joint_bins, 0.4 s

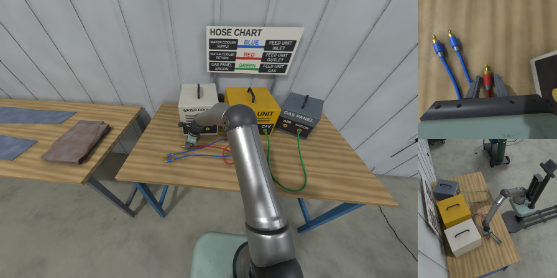R joints -17 51 13 80 20 42 -84, 588 357 857, -3 42 -91, 100 8 0, 30. Torso joints 503. Camera 13 158 1516, 70 7 -71, 10 -99 0

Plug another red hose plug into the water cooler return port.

128 128 128 128 128 128 128 1 128
